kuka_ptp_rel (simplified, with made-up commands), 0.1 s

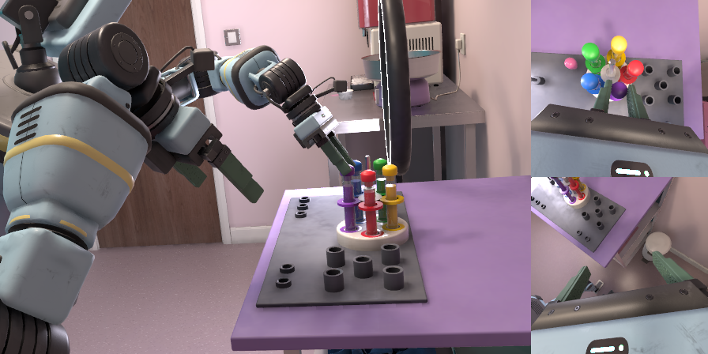R joints 99 44 -33 131 -91 99 27, 429 -153 278, 39 47 -79, 77 -64 0, 110. L joints 144 67 -112 118 -103 63 47, 545 317 166, 55 -8 -83, -14 -99 1, 27. Torso joints 403. Camera 641 -867 482, -21 94 -26, 98 19 -11

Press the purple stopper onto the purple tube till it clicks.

L: PTP_REL {A1 -0.31, A2 -0.11, A3 -0.08, A4 -0.06, A5 -0.21, A6 -0.10, A7 0.07}
L: GRIP(18.6)
